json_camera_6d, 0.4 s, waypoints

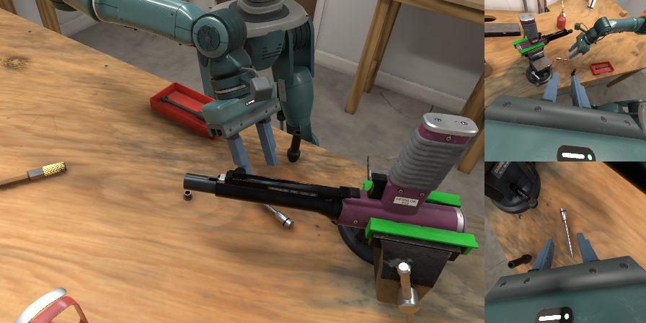R 26 6 622, 28 89 36, -75 43 -50, 44. L 339 -256 562, -74 68 3, -54 -61 58, 24. Base. Camera 514, 6 -71 -70
{"right": {"position": [0.026, 0.006, 0.622], "rotation": [0.604, 0.127, -0.787, -0.747, 0.433, -0.503], "gripper": 0.044}, "left": {"position": [0.339, -0.256, 0.562], "rotation": [-0.412, -0.414, -0.811, -0.536, -0.610, 0.584], "gripper": 0.024}, "base": [0.000, 0.000, 0.000]}

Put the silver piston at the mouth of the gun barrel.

{"right": {"position": [0.030, 0.021, 0.626], "rotation": [0.601, 0.130, -0.789, -0.750, 0.433, -0.500], "gripper": 0.034}, "left": {"position": [0.339, -0.256, 0.562], "rotation": [-0.412, -0.414, -0.811, -0.536, -0.610, 0.584], "gripper": 0.024}, "base": [0.000, 0.000, 0.000]}
